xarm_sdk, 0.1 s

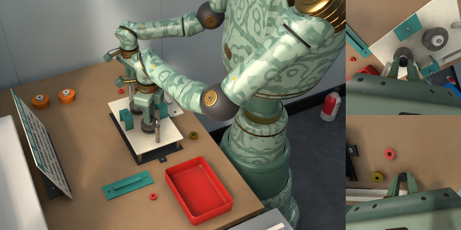R 395 -313 15, 0 0 -100, 50 -87 0, 21. L 379 -4 109, 0 0 -100, -53 -85 0, 21. Base. Camera 516 972 1059, -15 -71 -69, -98 21 0
right.set_servo_cartesian([395.2, -312.8, 14.6, -180.0, -0.3, 29.7])
right.set_gripper_position(158)
left.set_servo_cartesian([379.0, -3.8, 109.2, -179.8, -0.2, -32.0])
left.set_gripper_position(162)
base.move(0.0, 0.0, 0.0)

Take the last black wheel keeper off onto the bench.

right.set_servo_cartesian([394.3, -312.6, 9.3, -179.9, -0.2, 29.7])
right.set_gripper_position(290)
left.set_servo_cartesian([379.0, -4.6, 109.5, -179.9, 0.0, -32.0])
left.set_gripper_position(0)
